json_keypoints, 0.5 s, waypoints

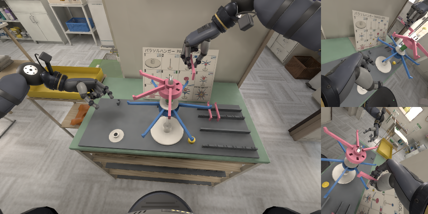R 559 -119 347, 0 0 -100, 10 99 0, 3, tips 15 37 124, 24 54 126, 7 56 125, -10 43 56, -22 42 51. L 466 219 249, -50 -67 -55, -86 45 22, 39, tips 15 -10 124, 15 -84 125, 7 -43 74, -10 -40 66, -22 -39 59. Base. Head 0 51. Camera 126 0 628, 63 0 -78, 0 -100 0
{"right": {"points": [558.6, -118.6, 466.9, 557.7, -130.4, 346.9, 560.1, -107.3, 346.9], "thumb": [14.7, 37.0, 124.4], "index": [23.5, 54.3, 126.2], "middle": [6.6, 55.9, 124.9], "ring": [-10.1, 43.3, 55.8], "little": [-22.0, 41.9, 51.0]}, "left": {"points": [525.7, 299.7, 314.5, 440.9, 232.1, 255.3, 491.6, 205.4, 242.2], "thumb": [15.4, -9.7, 124.3], "index": [15.4, -83.7, 125.3], "middle": [6.5, -43.4, 74.1], "ring": [-9.7, -40.3, 65.9], "little": [-21.6, -39.3, 59.4]}, "base": [0.0, 0.0, 0.000], "head": [-0.001, 0.889]}

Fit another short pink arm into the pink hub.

{"right": {"points": [546.4, -45.2, 481.2, 541.5, -50.5, 361.0, 544.4, -30.7, 361.7], "thumb": [17.4, 52.0, 119.4], "index": [21.8, 45.6, 122.6], "middle": [5.6, 50.3, 122.3], "ring": [-10.2, 43.5, 55.6], "little": [-21.6, 41.9, 51.1]}, "left": {"points": [525.8, 300.0, 314.2, 440.9, 232.4, 255.1, 491.8, 205.7, 242.0], "thumb": [15.4, -10.5, 124.4], "index": [15.4, -83.9, 125.3], "middle": [6.5, -44.1, 74.2], "ring": [-10.6, -40.3, 66.0], "little": [-21.4, -39.4, 59.5]}}
